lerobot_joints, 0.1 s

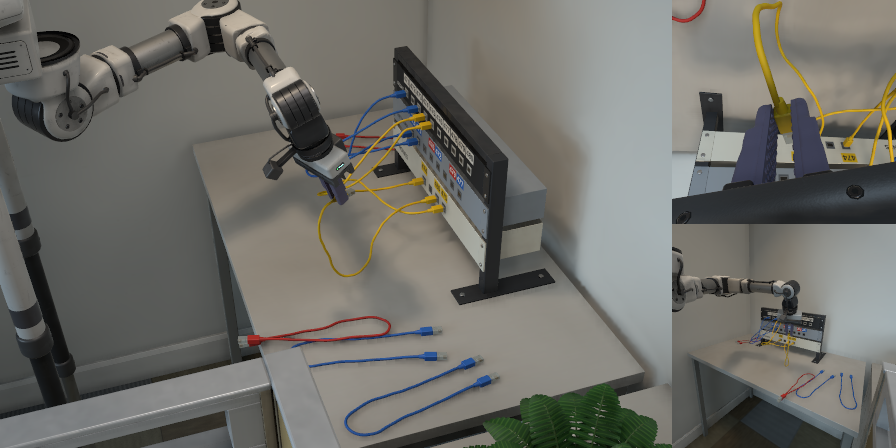R joints -30 95 89 119 -76 -96 -109, 685 -179 225, 32 13 -94, -37 93 0, 12. Torso joints 679. Base. Camera 298 -1448 1111, 23 78 -58, 95 -31 -4
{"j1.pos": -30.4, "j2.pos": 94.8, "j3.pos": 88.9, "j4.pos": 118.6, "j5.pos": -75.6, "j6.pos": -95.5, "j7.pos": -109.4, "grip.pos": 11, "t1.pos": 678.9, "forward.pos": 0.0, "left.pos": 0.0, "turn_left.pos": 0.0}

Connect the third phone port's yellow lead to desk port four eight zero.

{"j1.pos": -28.1, "j2.pos": 96.3, "j3.pos": 86.9, "j4.pos": 108.7, "j5.pos": -76.2, "j6.pos": -92.1, "j7.pos": -93.9, "grip.pos": 0, "t1.pos": 679.1, "forward.pos": 0.1, "left.pos": 0.0, "turn_left.pos": 0.0}
